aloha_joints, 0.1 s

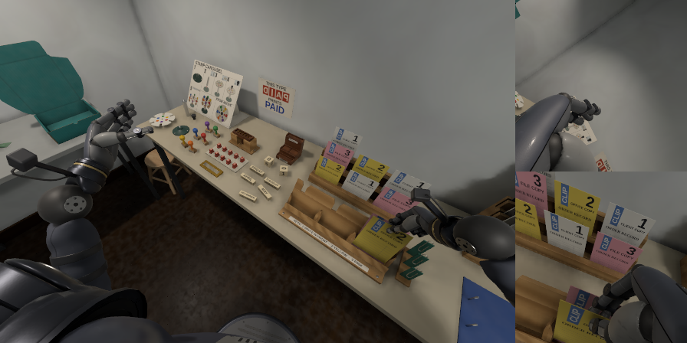R joints 14 58 -21 126 40 -78 75, 472 -274 174, 2 35 -94, 89 -43 -14, 0, tips 15 40 125, 24 52 125, 6 53 126, -10 42 59, -22 41 54. L joints -10 13 47 139 58 -41 68, 431 404 438, 83 -53 16, -51 -85 -13, 96, tips 15 12 123, 21 -106 124, 4 -106 125, -13 -107 122, -28 -104 102. Torso joints 773. Camera 126 22 684, 65 19 -74, 28 -96 0
[-0.180, 0.225, 0.819, 2.429, 1.016, -0.708, 1.187, 1.00, 0.015, 0.012, 0.123, 0.021, -0.106, 0.124, 0.004, -0.106, 0.125, -0.013, -0.107, 0.122, -0.028, -0.104, 0.102, 0.239, 1.009, -0.370, 2.195, 0.699, -1.354, 1.308, 0.00, 0.015, 0.040, 0.125, 0.024, 0.052, 0.125, 0.006, 0.053, 0.126, -0.010, 0.042, 0.059, -0.022, 0.041, 0.054, 0.773]

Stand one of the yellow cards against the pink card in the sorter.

[-0.180, 0.225, 0.819, 2.429, 1.016, -0.708, 1.187, 1.00, 0.015, 0.012, 0.123, 0.021, -0.106, 0.124, 0.004, -0.106, 0.125, -0.013, -0.107, 0.122, -0.028, -0.104, 0.102, 0.191, 1.009, -0.377, 2.212, 0.647, -1.325, 1.328, 0.00, 0.015, 0.048, 0.123, 0.023, 0.048, 0.125, 0.006, 0.049, 0.124, -0.010, 0.042, 0.059, -0.021, 0.040, 0.054, 0.773]
